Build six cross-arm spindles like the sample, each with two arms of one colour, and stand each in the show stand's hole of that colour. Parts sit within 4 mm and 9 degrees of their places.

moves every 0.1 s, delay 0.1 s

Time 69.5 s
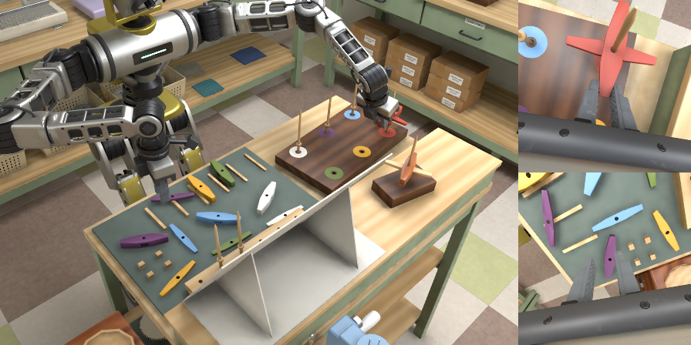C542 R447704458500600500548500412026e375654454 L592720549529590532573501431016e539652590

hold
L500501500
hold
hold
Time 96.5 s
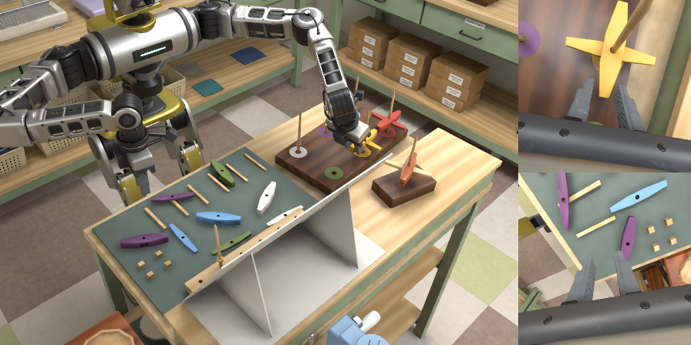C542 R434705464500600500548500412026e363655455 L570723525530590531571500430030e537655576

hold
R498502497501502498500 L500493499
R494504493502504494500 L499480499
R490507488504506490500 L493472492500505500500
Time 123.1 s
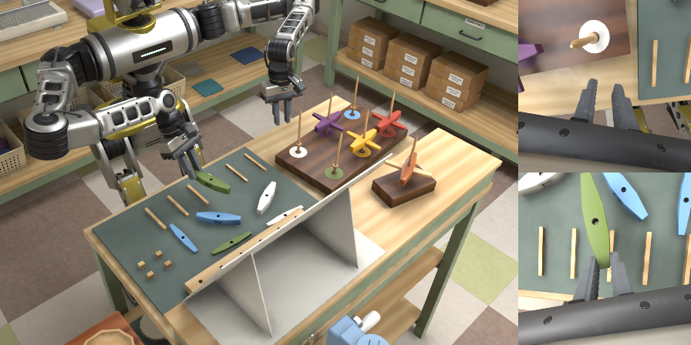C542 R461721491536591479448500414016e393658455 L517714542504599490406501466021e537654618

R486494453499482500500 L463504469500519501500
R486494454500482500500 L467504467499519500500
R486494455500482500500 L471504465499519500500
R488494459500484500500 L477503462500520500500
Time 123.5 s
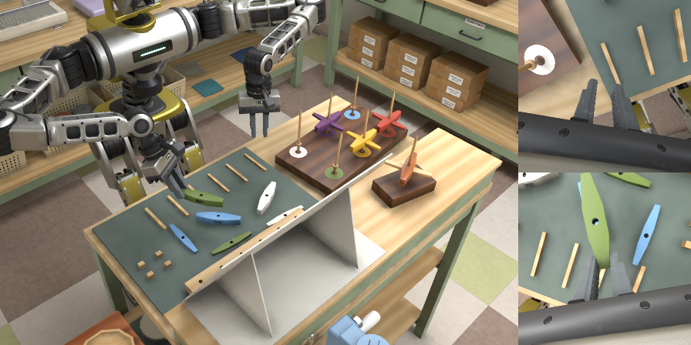C542 R455718471540591489472500404016e368655454 L501715528501599489400500494021e539651597

R491496468499487500500 L481503460500520501500
R494497479499491500500 L486503458499519501500
L491503456499519500500
R499500498 L496503454499519500500
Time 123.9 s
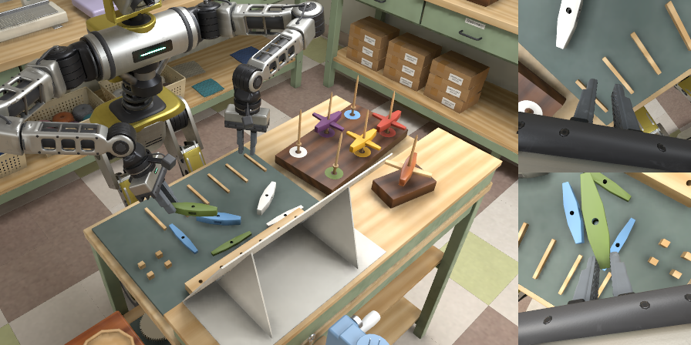C542 R451716459542591495489500401016e357656457 L494717510497599489403500523021e537651577

L499503451500519500500e484503463
L503503450500519500500e481505462
L504503449499519500500e479508463
L505504450499519500500e477510465
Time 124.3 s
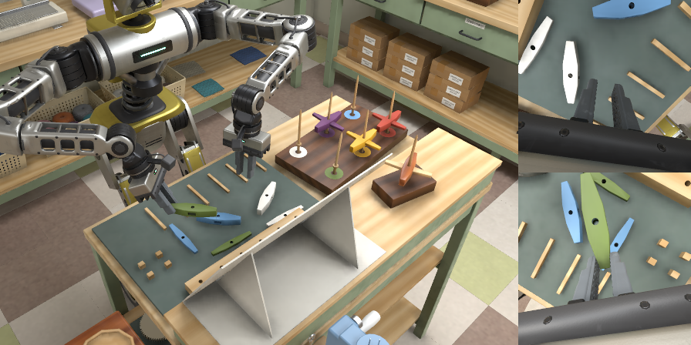C542 R451716459542591495489500401016e357656457 L494718489494599491413499550021e530653560

L505505449499519500500e472510464
L505507451499518500500
L505509456499516499500
L505511462499514499500
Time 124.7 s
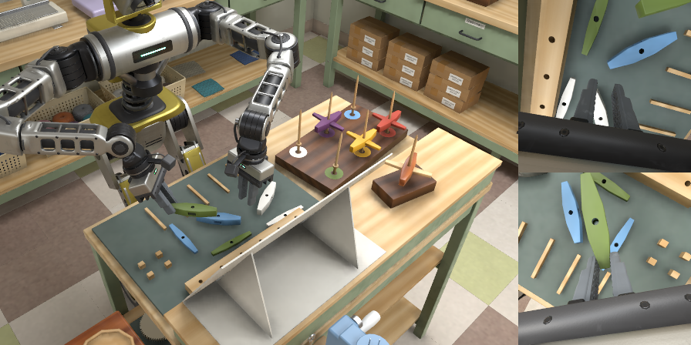C542 R451716459542591495489500401016e357656457 L496721468491599492430499571021e518658544

L504516473499510500500
L503519484500506500500
L502513492
L501505497
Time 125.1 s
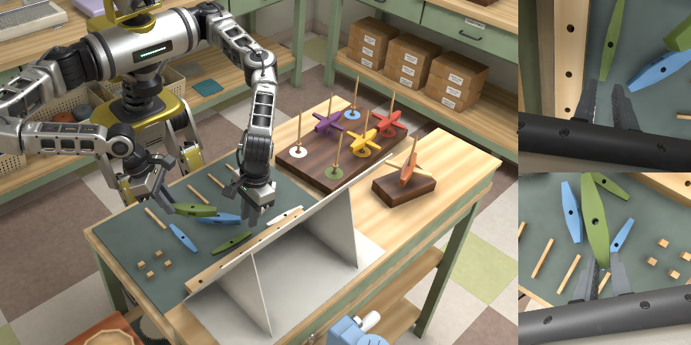C542 R451716459542591495489500401016e357656457 L497728458489599494440499580021e504664533

L501500500499500499500
hold
hold
L500507500
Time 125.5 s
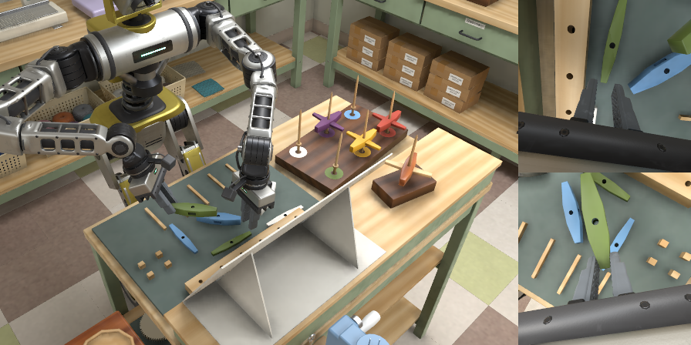C542 R451716459542591495489500401016e357656457 L497728458490599493440500580021e503665533

L501513500
L500516500
L500516500
L500516500
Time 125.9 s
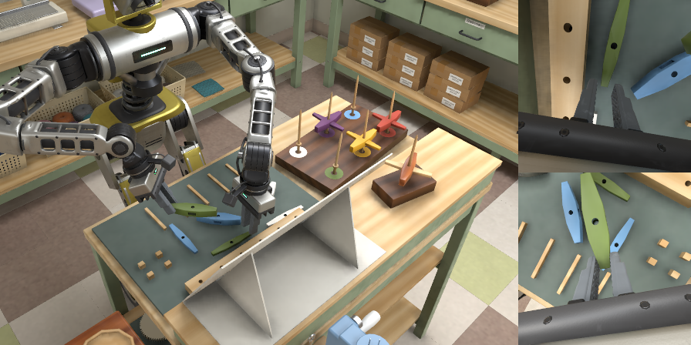C542 R451716459542591495489500401016e357656457 L497733458490599493440500580021e502667533

L500514500
L500508500
hold
hold
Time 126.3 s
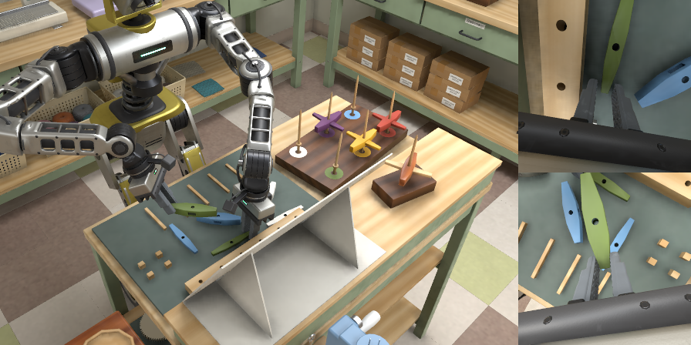C542 R451716459542591495489500401016e357656457 L497738458490599493440500580021e501670532

L500500500500500500479
hold
hold
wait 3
R500492500 L500487500
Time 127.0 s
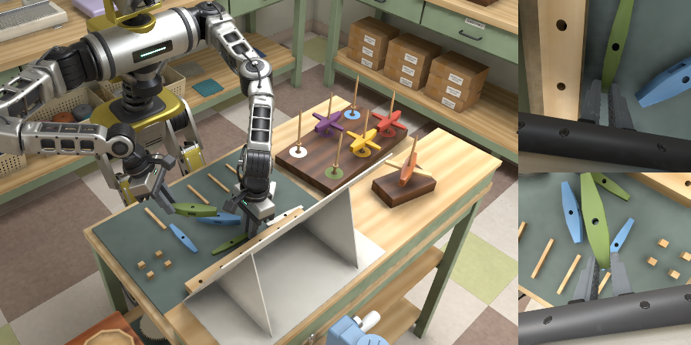C542 R451716459542591495489500401016e357656457 L497738458490599493440500580011e501670532

R500485500 L499474502500499500500
R500483500 L498472512500495500500
R500487500 L495479524500491500500
R501490500e499492501 L494483533500488500500
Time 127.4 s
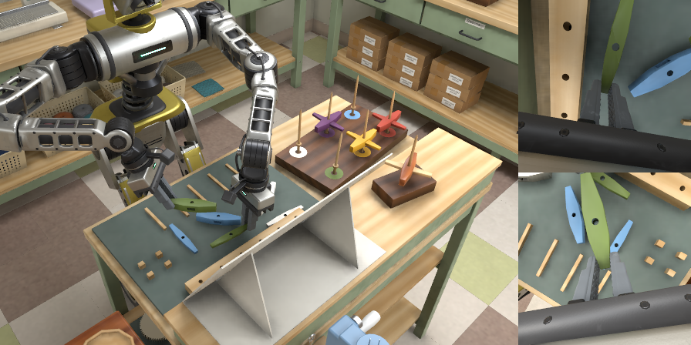C542 R451712459542591495489500401016e357655457 L496730459491599492438500578011e506665535

R500494500e500493501 L491486541500485501500
Re500499500 L490488548500483501500
L489490551501482501500
L489492551501481501500
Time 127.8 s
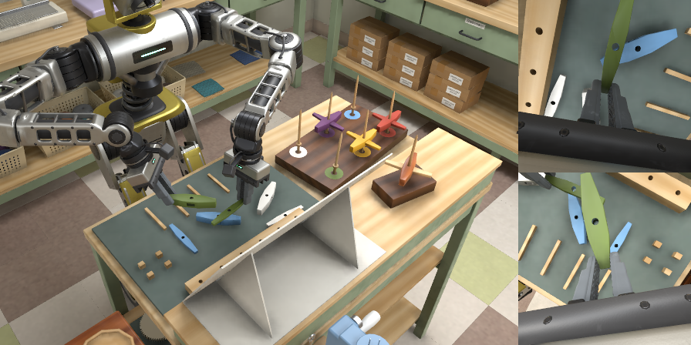C542 R451709459542591495489500401016e357653457 L493723476493599490423501564011e522658549

L489494551501481500500
L489493550501481500500
L489493549501481501500
L489493548500482501500
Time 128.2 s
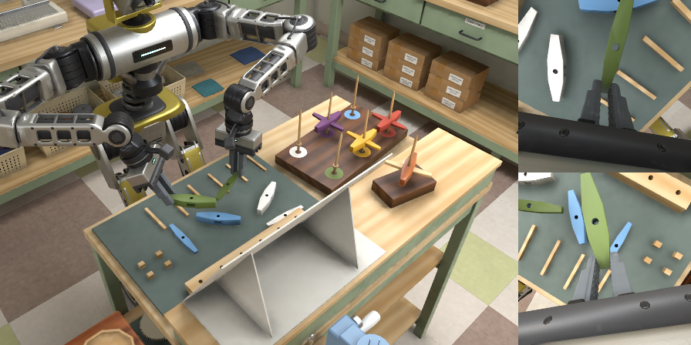C542 R451709459542591495489500401016e357653457 L488720498496599488409501540011e531653562

L489494543500482500500e508491522
L490494533501484500500e504490514
R500500500 L492496512501489500500
L494499496501494500500
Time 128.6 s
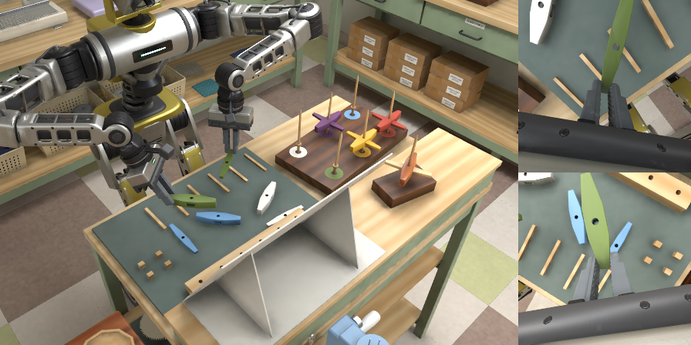C542 R451709459542591495489500401016e357653457 L483717515498599487401500516011e535649572

L497500493
hold
hold
hold
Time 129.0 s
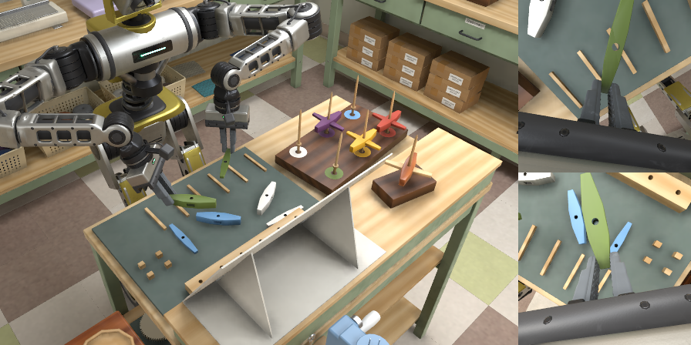C542 R451709459542591495489500401016e357653457 L482717514499599488401500510011e534649570

R507504508
R515508517
R522511525
R525512530
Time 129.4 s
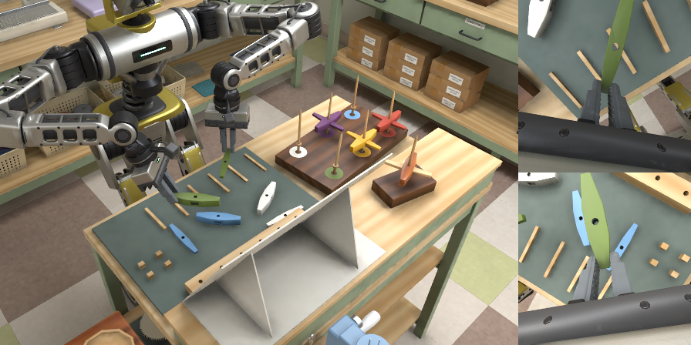C542 R454711463542591495489500401016e360653456 L482717514499599488401500511011e534649570

R525512534e534499494
R522510534e533498496
R514506529e525499498
R507503523e516500499
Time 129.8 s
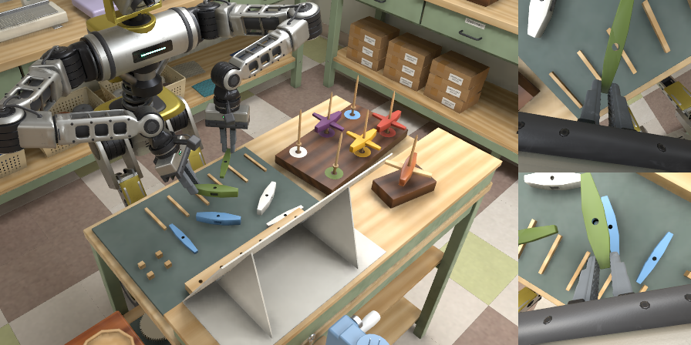C542 R465716476542591495489500401016e375653454 L482717514499599488401500511011e534649570

R502501513e508500500
hold
R500500501501499500500
R500500500
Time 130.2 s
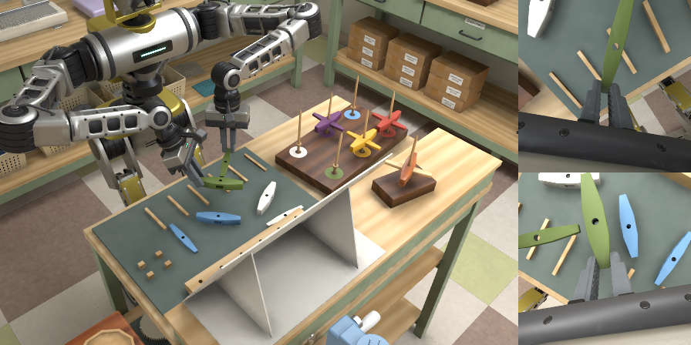C542 R466716483542591495489500401016e380653454 L482717514499599488401500511011e534649570

hold
hold
L500499499501500501500
L500499498501499502500
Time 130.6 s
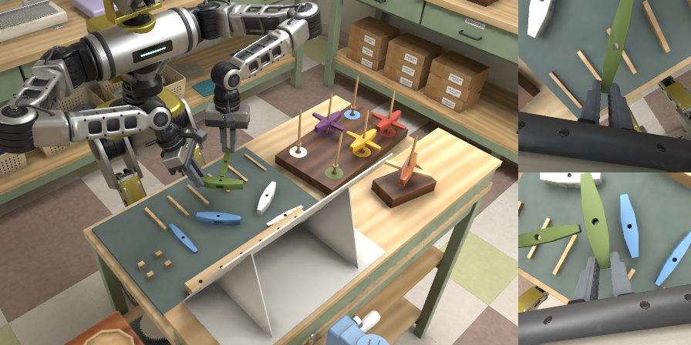C542 R466716483542591496490500401016e380653454 L482717514499599488401500511011e534649570

L499499497
L499500496501499501500
L499500494
L499500492
